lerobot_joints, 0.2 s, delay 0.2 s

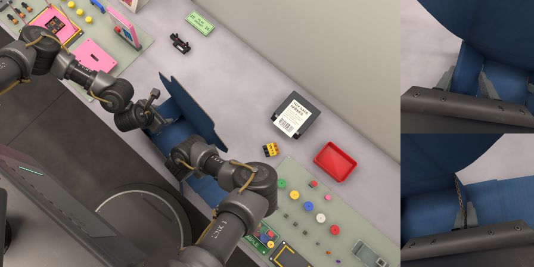R joints 59 6 -121 87 -54 -52 -1, 427 -84 18, 40 -6 -92, -16 -99 0, 2. L joints 49 25 -100 97 -32 -61 -59, 461 114 51, 48 -8 -87, -16 -99 0, 55. Torso joints 932. Base. Camera 244 -231 1222, 20 17 -97, 62 -79 -1
{"right_j1.pos": 59.2, "right_j2.pos": 5.8, "right_j3.pos": -120.6, "right_j4.pos": 86.6, "right_j5.pos": -53.6, "right_j6.pos": -52.3, "right_j7.pos": -1.4, "right_grip.pos": 2, "left_j1.pos": 48.9, "left_j2.pos": 24.9, "left_j3.pos": -99.9, "left_j4.pos": 96.7, "left_j5.pos": -31.9, "left_j6.pos": -60.7, "left_j7.pos": -59.4, "left_grip.pos": 50, "t1.pos": 931.5, "forward.pos": 0.0, "left.pos": 0.0, "turn_left.pos": 0.0}

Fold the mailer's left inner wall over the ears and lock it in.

{"right_j1.pos": 58.9, "right_j2.pos": 5.8, "right_j3.pos": -121.3, "right_j4.pos": 85.2, "right_j5.pos": -51.5, "right_j6.pos": -50.9, "right_j7.pos": -3.0, "right_grip.pos": 1, "left_j1.pos": 49.2, "left_j2.pos": 25.5, "left_j3.pos": -100.8, "left_j4.pos": 95.9, "left_j5.pos": -30.0, "left_j6.pos": -58.8, "left_j7.pos": -60.5, "left_grip.pos": 40, "t1.pos": 930.4, "forward.pos": 0.0, "left.pos": 0.0, "turn_left.pos": 0.0}
